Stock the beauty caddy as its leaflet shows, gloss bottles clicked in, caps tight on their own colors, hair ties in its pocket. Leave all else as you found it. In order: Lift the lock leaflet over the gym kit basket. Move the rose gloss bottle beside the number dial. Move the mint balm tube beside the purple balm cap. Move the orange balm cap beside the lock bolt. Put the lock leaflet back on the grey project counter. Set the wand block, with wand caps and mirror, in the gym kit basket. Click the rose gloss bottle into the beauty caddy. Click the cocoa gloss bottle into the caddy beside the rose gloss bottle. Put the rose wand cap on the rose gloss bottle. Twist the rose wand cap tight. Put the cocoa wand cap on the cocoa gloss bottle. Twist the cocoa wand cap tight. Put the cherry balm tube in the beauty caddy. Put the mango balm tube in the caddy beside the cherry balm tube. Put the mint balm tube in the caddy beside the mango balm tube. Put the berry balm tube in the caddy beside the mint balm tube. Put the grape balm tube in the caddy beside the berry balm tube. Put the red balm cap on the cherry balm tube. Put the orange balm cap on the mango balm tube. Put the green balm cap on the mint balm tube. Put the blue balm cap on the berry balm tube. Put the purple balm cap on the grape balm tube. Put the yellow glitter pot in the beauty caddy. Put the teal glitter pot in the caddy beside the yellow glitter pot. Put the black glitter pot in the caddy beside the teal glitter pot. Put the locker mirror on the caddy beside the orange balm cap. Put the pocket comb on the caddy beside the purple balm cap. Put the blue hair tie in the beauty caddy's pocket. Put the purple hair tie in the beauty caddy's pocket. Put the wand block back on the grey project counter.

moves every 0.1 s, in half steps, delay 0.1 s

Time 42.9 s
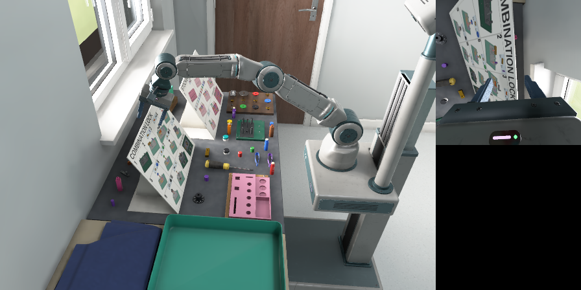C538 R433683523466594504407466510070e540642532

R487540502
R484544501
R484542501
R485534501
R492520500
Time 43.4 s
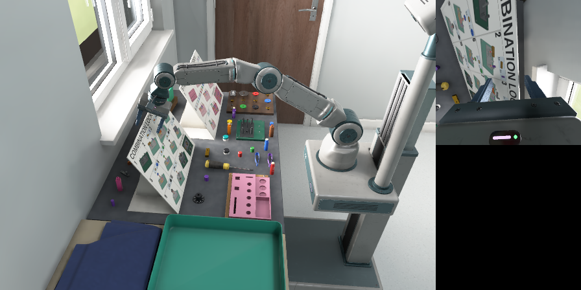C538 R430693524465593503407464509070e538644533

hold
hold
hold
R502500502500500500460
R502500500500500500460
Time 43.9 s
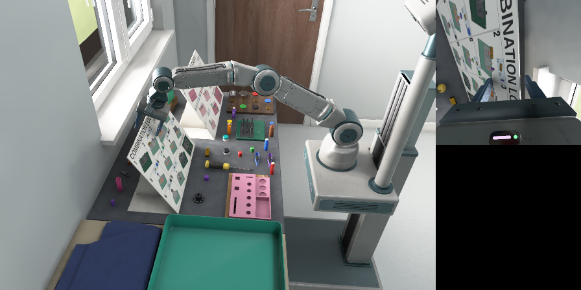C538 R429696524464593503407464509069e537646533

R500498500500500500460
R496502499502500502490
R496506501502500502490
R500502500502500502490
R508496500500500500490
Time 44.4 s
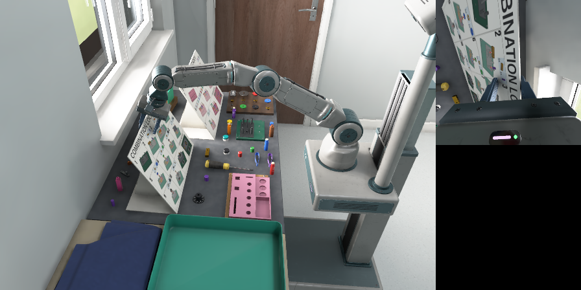C538 R430694524467594503406467509044e537647533

R517490497500500498490
R529484497501500496460
R540480495499500494500
R546480495500500492500
R554478494500500490500
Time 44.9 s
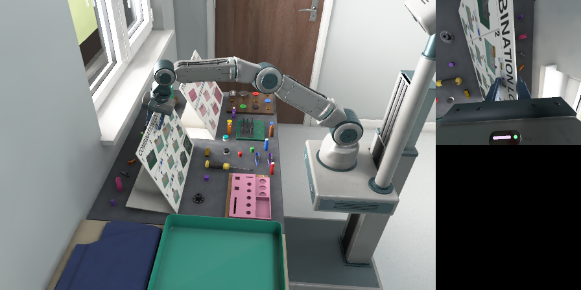C538 R439689523477597502403477509028e540641533

R560480493500500490500
R562482494500500490500
R562488494498500489500
R560492495498500489500
R552494496500500492500
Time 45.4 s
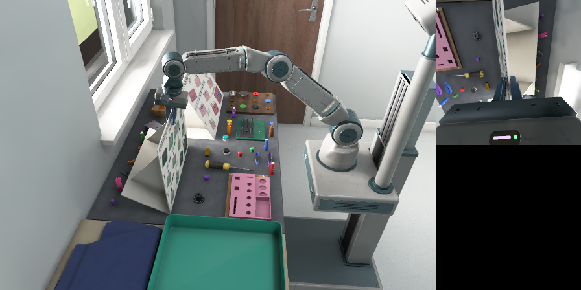C538 R456685521491600501401491509004e549630535

R550494495500500490500
R538494495500502492500
R525494499
R515496499500500498500
hold
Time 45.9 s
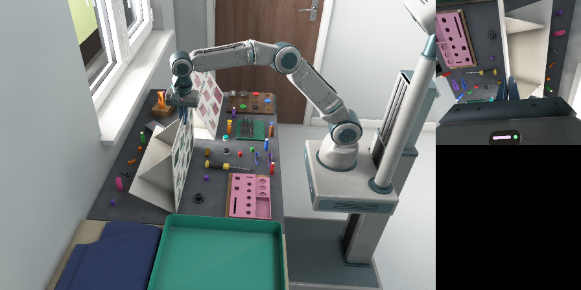C538 R466684520498600500401498510003e554626536

hold
hold
hold
R502488498500500502500
R503476496
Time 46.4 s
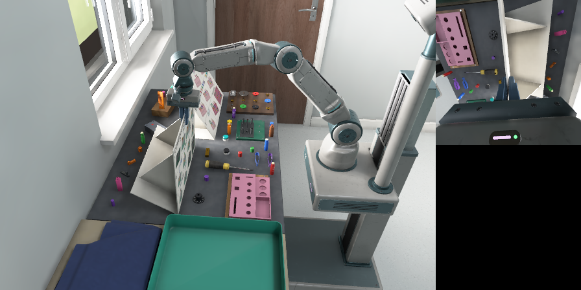C538 R466684520499600500400499510003e554625536

R503456494
R503442493
R504430491
R509428487
R511438476
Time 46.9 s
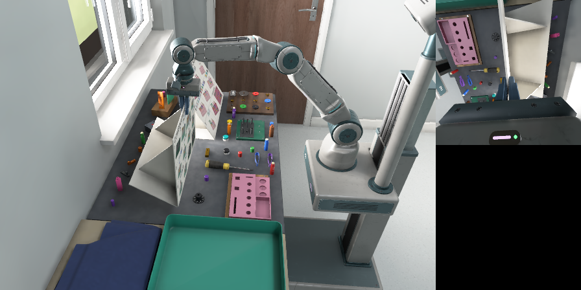C538 R467670518499600500401499510003e554625534

R517452463
R527472444
R536488428499498504500
R541498414
R544498409500500502500
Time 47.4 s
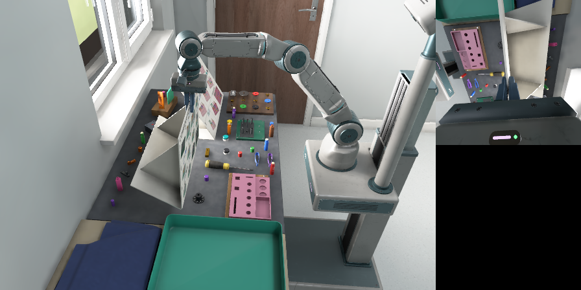C538 R475662502497600500400497509003e560621527

R544498407500500502500
R544498407
R546498407500500502500
R544498407500500502500
R544498407499498504500
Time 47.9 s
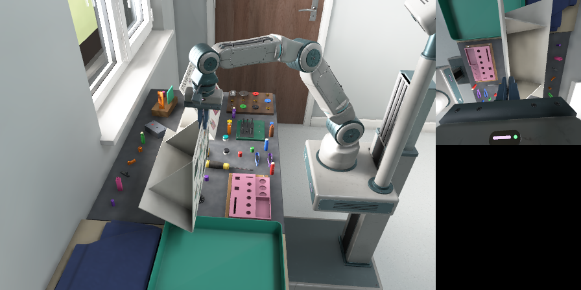C538 R486662479496600501401496510003e565617520

R544498409
R544498409500500502500
R544498409500500502500
R544498407
R546498407499498504500
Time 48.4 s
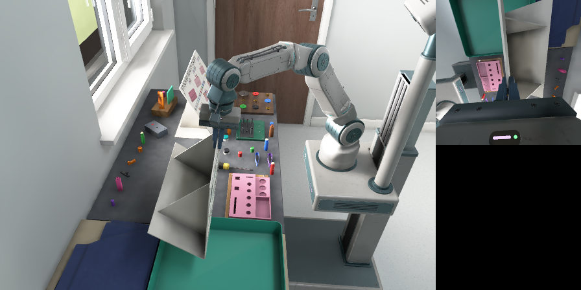C538 R499662452493600501401493509003e569617508

R544500407
R544498409
R544498409500500502500
R544500409
R544498411499500504500
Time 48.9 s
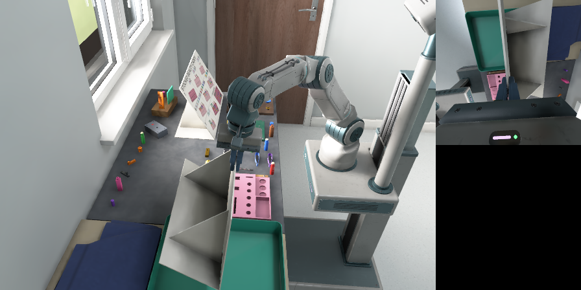C538 R509662430491600501401491509003e570621497

R540500418
R531506437
R521512455498498502500
R510514478
R505514493
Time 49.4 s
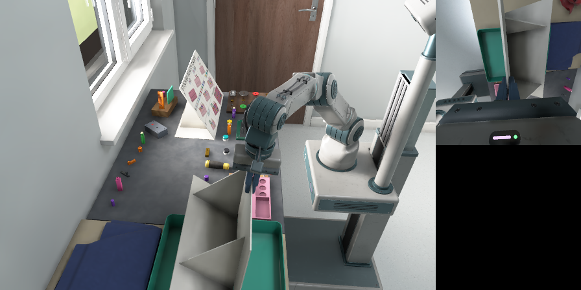C538 R518664413490599500401490509003e571628484

R502512500
R500510502
hold
hold
hold
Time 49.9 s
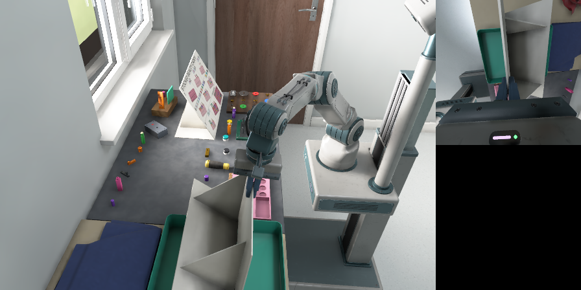C538 R518667412490599501401490509003e571628485

R500496500
R500496500500502500540
R500496500500502500540
R500498500500500502540
R500500502500498502540
R500500502500500500540
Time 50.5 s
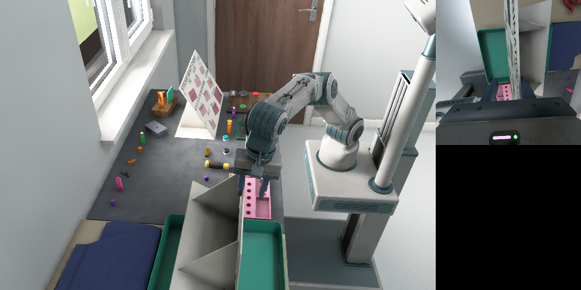C538 R518667412490599501401490509044e571628484

R500500500500500500514
R500500500
R498498502
R489498502502500502500
R479498502501500504500
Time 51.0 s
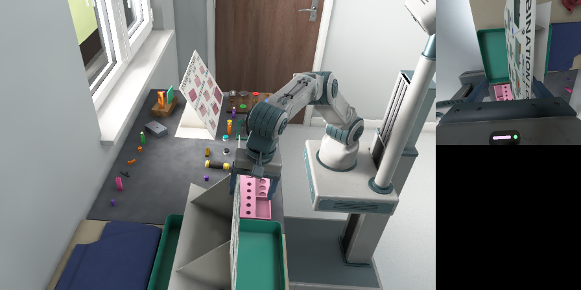C538 R518667413489599501401489509088e571628484

R473498503500500508500
R462498505500500510500
R454500505502500513500
R446504504501500515500
R442504505501500515500
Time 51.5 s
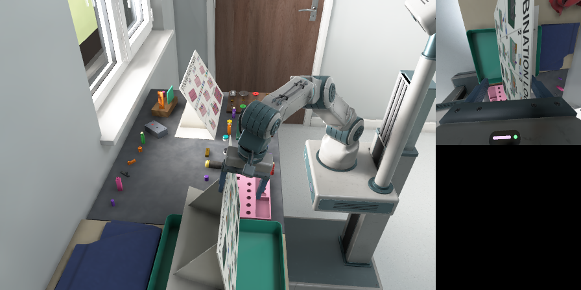C538 R508667413481598502402481509088e568631482

R438506506501500516500
R434512506502500519500
R436516506502500519500
R438518506501500518500
R442522507501500516500
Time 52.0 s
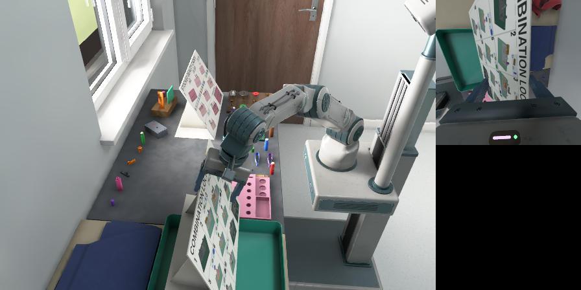C538 R493669415468595503406468508088e565636480

R446524506501500516500
R453526503501500515500
R458526504501500515500
R467524504502500513500
R475518503500500510500
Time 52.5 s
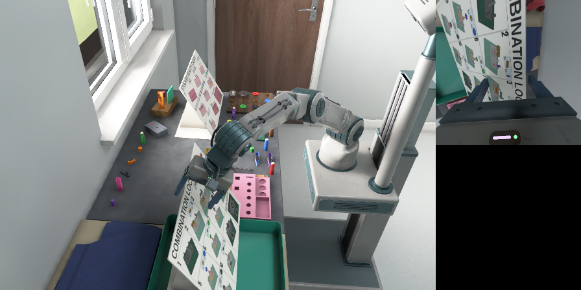C538 R479676416455589504411455508088e562639479

R485514501
R491506502499500504500
R502492500
R512476500
R523464498
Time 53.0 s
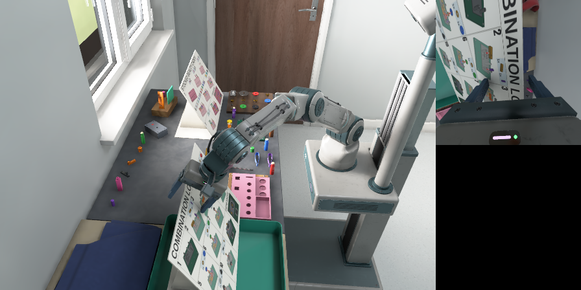C538 R475679416450587504414450508088e562639480

R527456499
R525458499
R518468499
R509484498
hold
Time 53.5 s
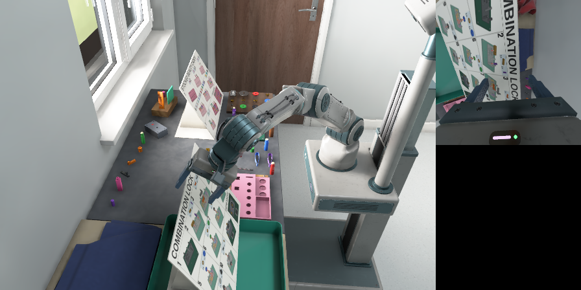C538 R481669416450587504414450508088e565635480

hold
R500500502
R501498504500502500500
R497496514500506498500
R493492527499512496500
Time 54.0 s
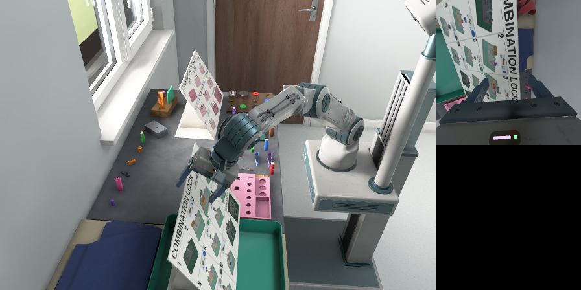C538 R481668416450587504414450508088e565635480

R486486552497518493500
R482480574496522491500
R478476583494524491500
R479478579494522491500
R482484560495516493500
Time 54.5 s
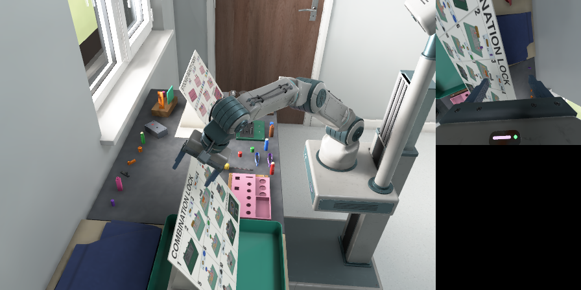C538 R477664430457590509413456524088e563633486

R487486544496512497500
R487486546496514497500
R484484560495518495491
R474482583489526494500
R466482593483532493484
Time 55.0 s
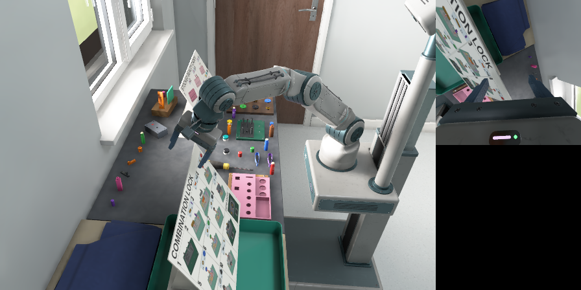C538 R473660445463592511416461538080e560631493

R465486587479536494500
R464496569476536497488
R471504545477530502500
R474512530481524504488e497488538
R464528526480522506500
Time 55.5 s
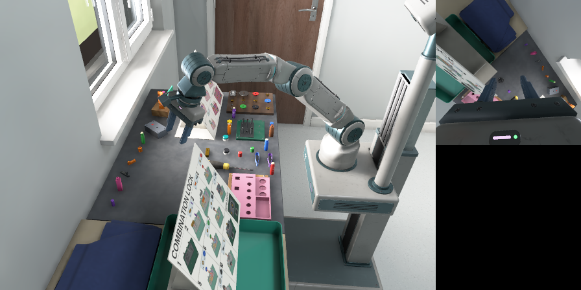C538 R464658465468595504431474568052e556629504

R451544531478524508493
R440560537478524510500
R432570538479522512497
R428578537481520513500
R427580539483516513500
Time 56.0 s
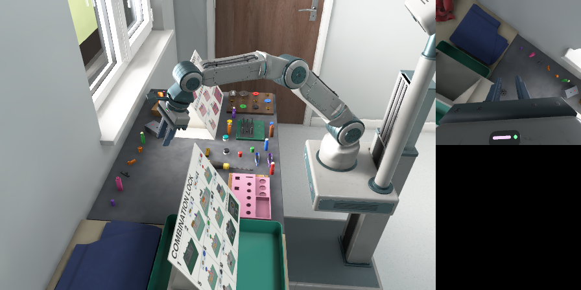C538 R451671473461592494449484585030e554628513

R430578537485514513500
R432576536487514514500
R441566529490510512500
R455552522492506509500
R466538516495504507500
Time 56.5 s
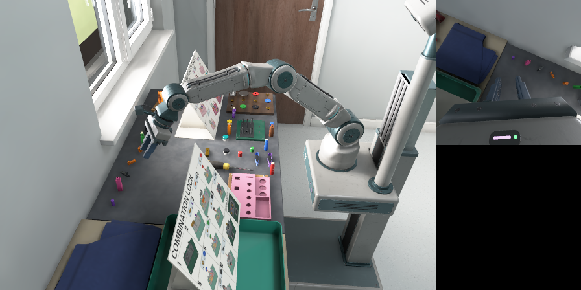C538 R433691482450586488463491592030e546635519

R471534513497504506500
R462544519495506507500
R450558527492508511500
R439570533491510513500
R435574532491512515500
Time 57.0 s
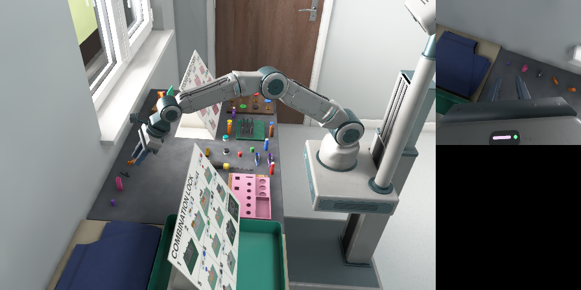C538 R421705489442581486469494595030e538646521

R435576532491512515500
R435574532491510515500
R439568531491510515500
R446562528493510515500
R459544521495508513500
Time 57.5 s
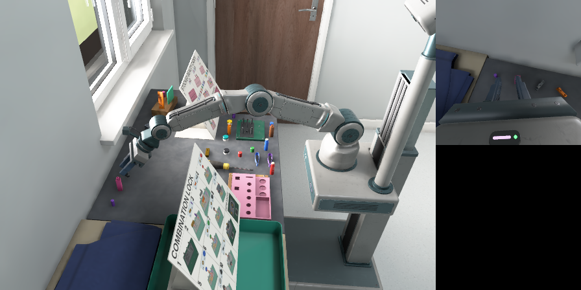C538 R406722496433573486478498598030e530662523

R475526512496506511500
R489510506
hold
hold
hold
